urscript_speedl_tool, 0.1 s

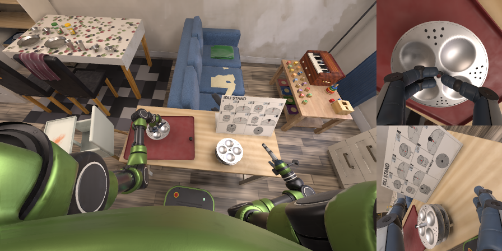R 472 795 250, -8 57 82, 55 71 -44, 126, tips 0 -75 146, 12 74 147, -12 74 147. L -218 890 471, -1 100 0, 84 0 54, 5, tips 0 12 128, 12 -10 131, -12 -12 131. Base. Camera 971, 0 87 49, 100 0 0

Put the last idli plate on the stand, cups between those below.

speedl(in_tool([0.000, 0.000, 0.000, 0.00, 0.00, 0.00]), a=5) # right
rq_move(0) # right
set_thumb([0.000, 0.000, 0.000]) # right
set_index([0.000, 0.000, 0.000]) # right
set_middle([0.000, 0.000, 0.000]) # right
speedl(in_tool([-0.160, 0.136, -0.035, 0.01, -0.04, 0.34]), a=5) # left
rq_move(255) # left
set_thumb([0.000, 0.000, 0.000]) # left
set_index([0.000, 0.000, 0.000]) # left
set_middle([0.000, 0.000, 0.000]) # left
set_base([0.000, 0.000, 0.00])
